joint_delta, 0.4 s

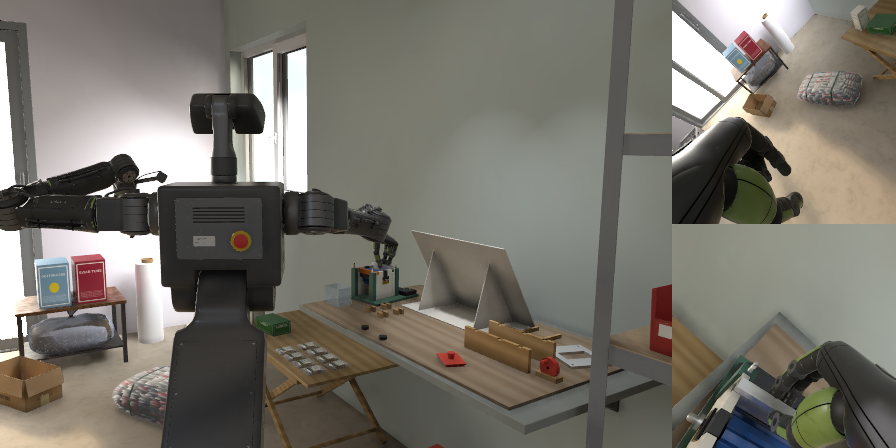R joints 73 37 -65 43 38 -67 61, 679 -467 134, 4 1 -100, 63 -78 2, 7, tips 15 36 124, 24 58 126, 6 58 126, -10 43 56, -22 41 51. L joints 86 88 -56 144 78 -97 71, 330 328 309, 0 1 -100, -94 -34 -1, 9, tips 15 -29 124, 15 -64 125, 7 -44 74, -10 -40 66, -22 -39 60. Torso joints 422. Base. Camera -1374 -224 571, 99 -3 -14, -3 -100 0

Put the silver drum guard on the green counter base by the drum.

R495507500517499495507493t500512496i498493497m500493497r500499500l501500500 L500500500500500500500499t500500500i500500500m500500500r500500500l500499499 B500500500
